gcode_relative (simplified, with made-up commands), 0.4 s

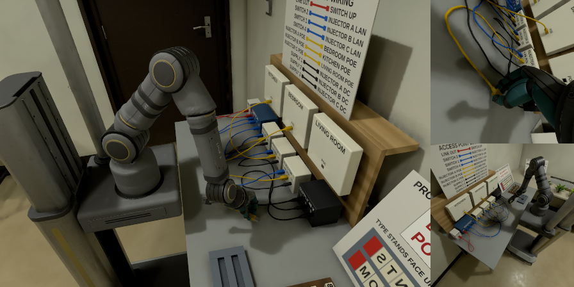R 381 -106 781, 16 -15 -97, 68 73 0, 10, tips 13 28 104, 19 50 105, 5 50 105. Base. Camera 221 -643 1455, 10 81 -58, 98 -18 -7

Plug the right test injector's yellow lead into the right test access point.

G91 G1 X27.2 Y10.7 Z62.7 A-0.1 B-0.2 C14.6 S0.0
